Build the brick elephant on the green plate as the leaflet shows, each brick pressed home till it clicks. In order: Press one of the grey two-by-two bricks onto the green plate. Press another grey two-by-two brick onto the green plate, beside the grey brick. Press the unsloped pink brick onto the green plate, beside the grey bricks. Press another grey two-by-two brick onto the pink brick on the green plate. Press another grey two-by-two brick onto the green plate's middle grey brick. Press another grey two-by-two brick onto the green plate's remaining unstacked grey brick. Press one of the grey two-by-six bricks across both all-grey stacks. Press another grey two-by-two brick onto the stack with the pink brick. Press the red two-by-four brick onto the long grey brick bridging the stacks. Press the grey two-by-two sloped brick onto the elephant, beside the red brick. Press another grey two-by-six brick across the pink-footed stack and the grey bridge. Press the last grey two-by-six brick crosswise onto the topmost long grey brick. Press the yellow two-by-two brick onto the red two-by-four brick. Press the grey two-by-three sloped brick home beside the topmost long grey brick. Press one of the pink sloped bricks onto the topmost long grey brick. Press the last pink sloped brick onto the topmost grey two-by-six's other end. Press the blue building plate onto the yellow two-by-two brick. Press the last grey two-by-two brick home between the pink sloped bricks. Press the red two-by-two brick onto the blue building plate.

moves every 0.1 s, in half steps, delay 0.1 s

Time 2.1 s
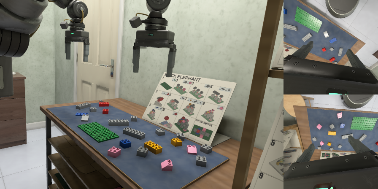C511 R505514406500600500415500553110e473431353 L421512482500600500415500553110e354428483

hold
B500500498
B500500492
B500500483
B500500473
R500500496 B500500465
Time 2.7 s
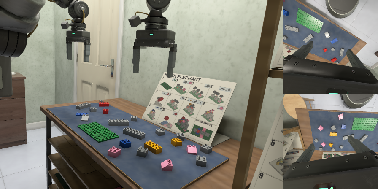C511 R505514401500600500417500556110e472431350 L423512480500600500417500555110e356428483

B500500458
L501500498 B500500451
B500500445
B500500438
R499500497 B500500433
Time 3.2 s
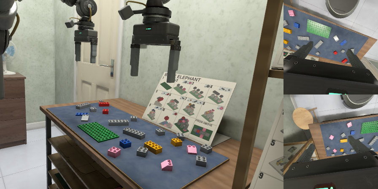C511 R503514371500600500428500570110e462431329 L437512464500600500428500570110e371428479

L499498497 B500500428
R499498497 B500500425
B500500422
L500500500 B500500418
B500500418
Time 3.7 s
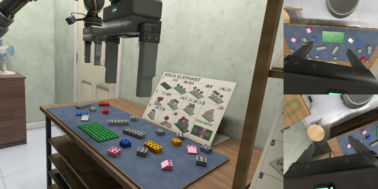C511 R489514327500600500451500587110e438431299 L451512434499600500451500587110e391428469

B500500419
B500500419
B500500419
B500500421
B500500425
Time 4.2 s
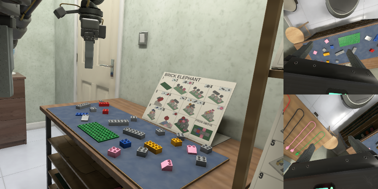C511 R460514286500600500480500598110e403431275 L457512399499600500479500598110e410428450

B500500430
B500500434
B500500440
B500500446
R502500501 L499500502 B500500453
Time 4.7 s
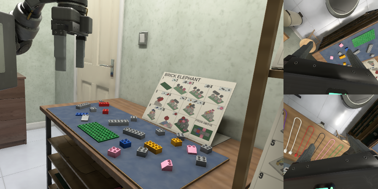C511 R428514260500600500505500600110e368431263 L453512371500600500504500600110e421428431

L500500504 B500500460
B500500469
R501498503 B500500477
B500500485
R503500503 L501500503
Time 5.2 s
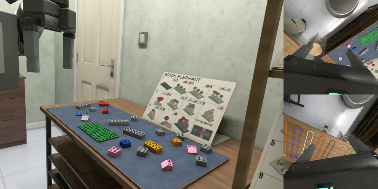C511 R410514251500600500517500599110e350431261 L449512358500600500517500599110e425428420

B508500499
B523500500
B538500500
B548500501
B551500500
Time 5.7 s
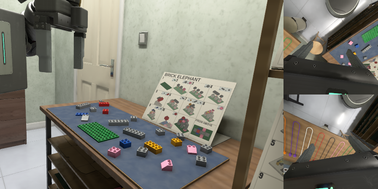C511 R420514249500600500518500598110e357431259 L459511355500600500517500598110e434428417

B546500500
B536500500
B520500500
B507500502
B500500510
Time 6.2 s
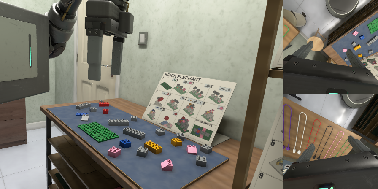C511 R440515245499600500518500598110e378431256 L480512352499600500517500598110e455428414

L495496502 B499500521
R503498503 L503500503 B500500532
B500500542
R507500503 B500500552
B500500560
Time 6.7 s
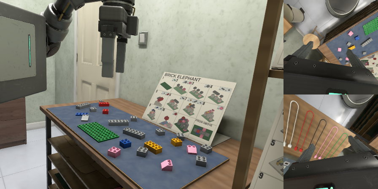C511 R456514253500600500507500600110e391431257 L483512364499600500506500600110e453428421

L497498503 B500500565
L499498504 B500500571
R501500503 B500500575
B500500578
B500500579
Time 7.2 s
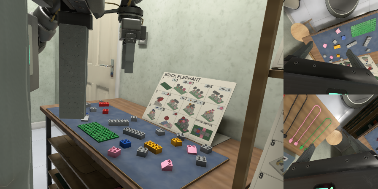C511 R489514280500600500481500598110e425431266 L487512394499600500480500598110e444428441

B500500579
B500500576
B500500572
B500500566
B500500561
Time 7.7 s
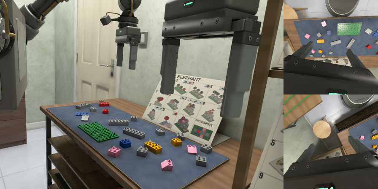C511 R517514318500600500454500589110e459431286 L482512426500600500453500588110e427428459

B500500552
R499500497 B500500543
B500500533
R499500497 B500500522
R499500497 L501500496 B500500511
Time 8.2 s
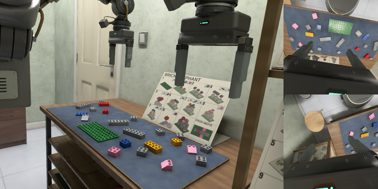C511 R527514343500600500439500579110e478431304 L475512444500600500439500579110e414428468

R498500495
hold
hold
hold
hold
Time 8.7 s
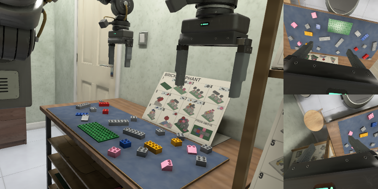C511 R528514344500600500438500579110e479431306 L474512445500600500438500579110e413428469

R500500500
R500502496502502501500
R500504489504504500500
R502508484506506500500
R503512477508508501500
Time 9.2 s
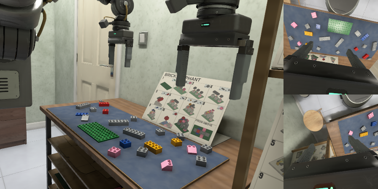C511 R528515343500600502440498580110e479432304 L474512445500600500438500579110e413428469

R502516473511510500500
R501522470513510501500e489530457
R501530470514510503500e490538455
R502538473517512505500e493550452
R501546477519512506500
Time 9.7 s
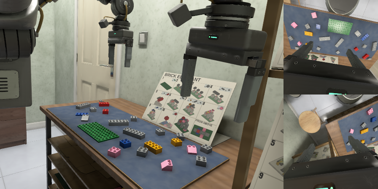C511 R528521335499599514448487584110e477441293 L474512445500600500438500579110e413428469

R499554482519512506500
R497562490521510506500
R499568504523508507500e506588457
R500574517524506510500e514598465
R497578533524502510500e520600476
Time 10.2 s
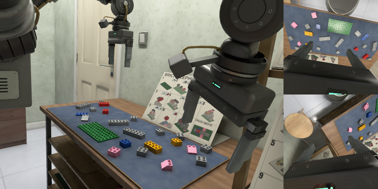C511 R528538333494594535458466584110e477460280 L474512445500600500438500579110e413428469

R497578551522498509500e529598492
R497576568522494511500e537596504
R494572584520492510500e545596518
R494566597518488509500e549588533
R495556608515482506500e555578546
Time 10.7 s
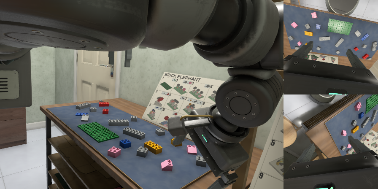C511 R527558350483583553459446573110e485487279 L474512445500600500438500579110e413428469

R492548615513480505500e560566559
R493534620510478502500e560546569
R491524619507476499500e566530578
R490514617502474494500e563514585
R493504609499472491500e558504592
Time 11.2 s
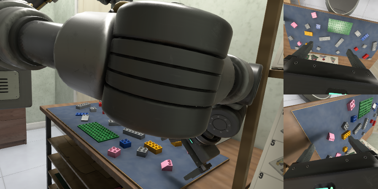C511 R525569382470578555446438557110e502503297 L474512445500600500438500579110e413428469

R494498601498472488500e552488592
R497492594495474485500e547474592
R505486579492476482500e542460588
R510484566488476480500e533452589
R517484548486476477500e526444581
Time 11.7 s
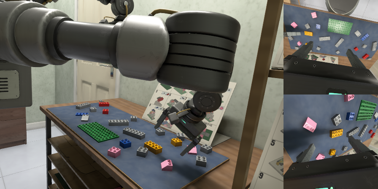C511 R525568407467584543426449544110e516498322 L474512445499600500438500579110e413428469

R532484528483478474500e517438571
R545486507479480472500e510440566
R555488486476482473500e504442553
R562488469476486473500e500450543
R564488459476488475500e497458533
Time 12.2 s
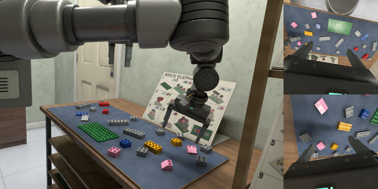C511 R536564410483596522409476535110e520483341 L474512445500600500438500579110e413428469

R559486455478488480500e496464531
R552484456481490484500e497472525
R541484463484492487500e496476516
R528486473487494490500
R517492483490498492500
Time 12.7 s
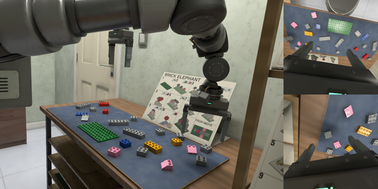C511 R550560399498600503404497528110e519473348 L474512445500600500438500579110e413428469

R508496490
hold
hold
R500500500
hold
R498510499500500500460 L503508510500496500460
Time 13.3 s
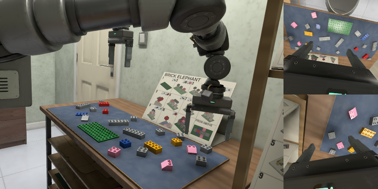C511 R552559397500600500404500528110e519472349 L474512445500600500438500579110e413428469

R497528501500500500460 L508520523500490500460
R499542502499500502460 L516536541500482500460
R501546503499500502460 L522550558500474500460
R501542503500498500460 L526558571500470500460
R498538499500498500472 L526562575500468500471
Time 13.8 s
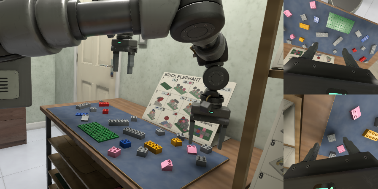C511 R552568397499600500404500527071e520477350 L478521455499600500427500568072e416433474

R498528499 L528564576501468498500
R500516500 L526564575501470498500
R500508500 L526564575500470500500
L528562576500468500500
L527564573501468498500
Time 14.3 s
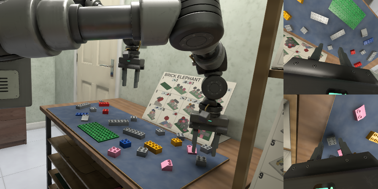C511 R552574397499600500404499527050e520481351 L486538476499600499410500543050e423447484

L524572570503470499500
L522578558503470499500
L519586549501470498500
L514584536501470498500
L508578523501468498500
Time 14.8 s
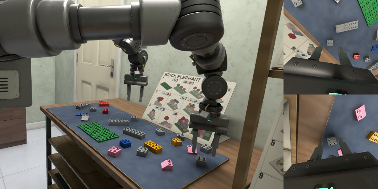C511 R552574397499600500404500527050e520481351 L492559492499600500401500515050e430465490

L504562510501472498500
L502546505501478498500e508550507
L500528500500486500500e503536508
L499518502
L499508502
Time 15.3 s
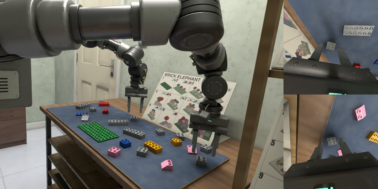C511 R552574397499600500404499527050e520481351 L493573495500600500400500495050e432480493

hold
hold
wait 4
R499500502
hold
hold
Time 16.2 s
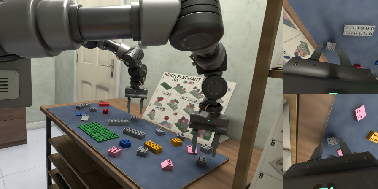C511 R552574398499600500404499527050e520481351 L493573495500600500400500495050e433481493

hold
R499506504
R499514508
R500520511500498500500
R500520511
R500522506
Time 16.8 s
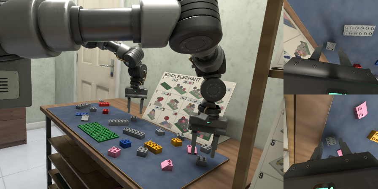C511 R552576399499600500403499526050e520483353 L493573495500600500400500495050e433481493

R499524502
R500524500
R500516500501500498460e500504504
R500510500501500498460
R499504502500500500460
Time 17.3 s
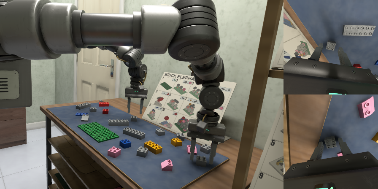C511 R552582400500600500403500526047e521486355 L493573495500600500400500495050e433480493

R498502499500500500468
hold
hold
hold
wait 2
R496480500499492502500
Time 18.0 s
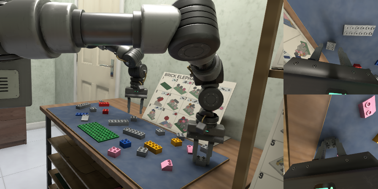C511 R552583400500600500403500526031e521486355 L492573495500600500400500495050e433481492

R488462504500484500500
R460460519500476500500
R427472531500472500500
R406482542500468500500e497478503
R393490546499468502500e497482518 L499500502
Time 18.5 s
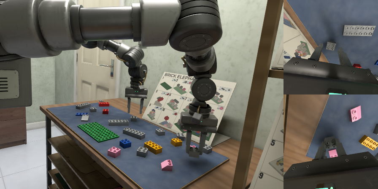C511 R543576404500600500400500509031e520481353 L493573495500600500400500495050e433481492

R388494548499468502500e497484529
R389496546501468503500
R389496546501468503500
R387496545499468502500
R386496547500468500500
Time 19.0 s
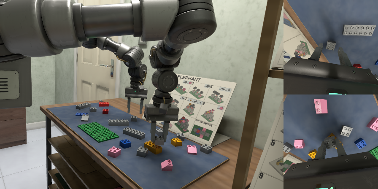C511 R514574416500600500402500479031e519477362 L492573495500600500400500495050e432481493

R388496548500468500500e482488581
R389496546499468502500
R389494546499468502500
R397498543501468503500
R408502536500470500500
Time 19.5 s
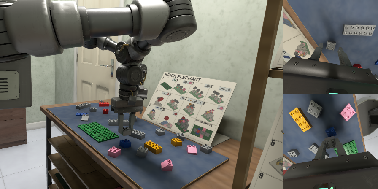C511 R483572429500600500413500451031e514475384 L492573495500600500400500495050e432481493

R428510529500474500500
R448516522500480500500e477510551
R471516512e485510531
R487514506e494506515 L500500500
R497508501502500501500
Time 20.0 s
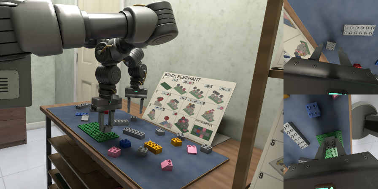C511 R466575436500600499425500434031e507477401 L492573495500600500400500495050e433481493

R500502500
hold
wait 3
R501500498 L501500498
hold
R501500498
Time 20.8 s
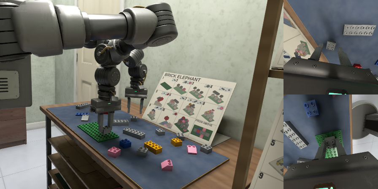C511 R466576436500600500425500434031e507478401 L492573495500600500400500495050e432481493

hold
hold
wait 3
R498498510 L497516507
R497500518500498500500 L495532513
R496508516 L496536509
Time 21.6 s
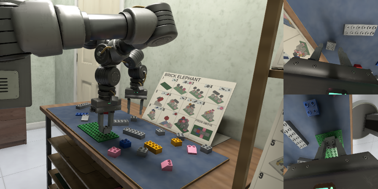C511 R466576437500600500425500434031e506478401 L492576496500600500400500495050e433481493

R498516506 L499530504
R500514500 L501522498
R501512498 L501514498501500498460
R500510500 L500508500501500498460
R500510500 L497506501500500500460
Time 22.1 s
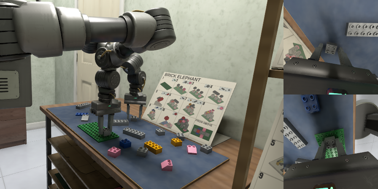C511 R466580438500600500426500433031e506481403 L492582496500600500400500495050e433487493

R500508500 L500502500500500500460
R498510499 L501500498500500500469
R498514499
R500516500
hold
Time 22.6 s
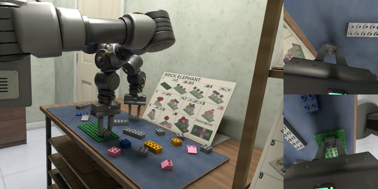C511 R465581438500600500426500433031e506482404 L492583496500600500400500495031e433487493

L499500502
hold
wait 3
L502502501
L504502501
L504502500
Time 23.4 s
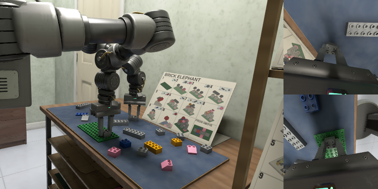C511 R465581438500600500426500433031e506482404 L492583496500600500400500495031e433487494

hold
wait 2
R500508500
R500502500500500500510
R500500500
R500498500 L500496500
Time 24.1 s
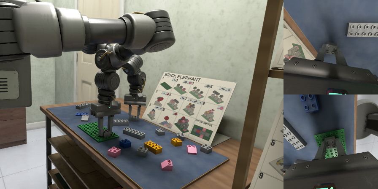C511 R465581438500600500426500433031e506482404 L492583496500600500400500495031e433487493

L496480500500494500500
R500494500 L486464499500486500500
R500482500 L454464492500478500500
R499470497500498500500 L422474484500472500500
R506458481500494500500 L403482474499472502500
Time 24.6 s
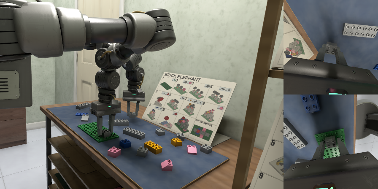C511 R466579438500600500426500433041e506481403 L488577496500600500401500485031e430481499

R515454458500490500509 L394490458497472501500
R528466431500486500500e526468435 L404494433497470501500
R534484410499482502500e533482416 L421496412499470502500
R539494403499480502500e536490405 L442498397499470502500
R538498405500478500500 L458500389499470502500
